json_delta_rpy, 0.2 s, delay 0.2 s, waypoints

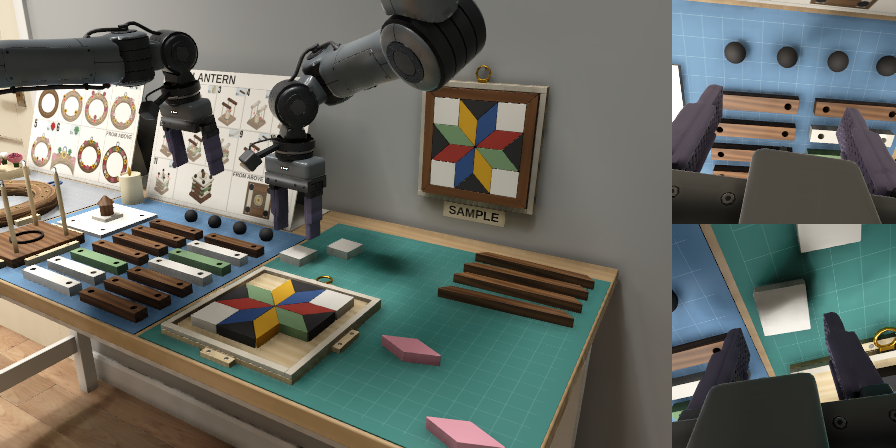R 306 -55 865, 0 0 -100, -11 -99 0, 62. L 326 186 940, 16 -1 -99, -11 -99 0, 94. Base. Camera -453 -603 1219, 80 49 -35, 52 -85 -1

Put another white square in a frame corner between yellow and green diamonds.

{"right": {"position": {"x": 1.9, "y": -0.5, "z": -1.6}, "rotation": {"roll": 0.2, "pitch": -0.2, "yaw": -0.1}}, "left": {"position": {"x": 0.1, "y": 0.2, "z": -0.2}, "rotation": {"roll": 0.0, "pitch": 0.1, "yaw": 0.0}}, "base": {"forward": -0.3, "left": -0.2, "turn_left": 0.0}}
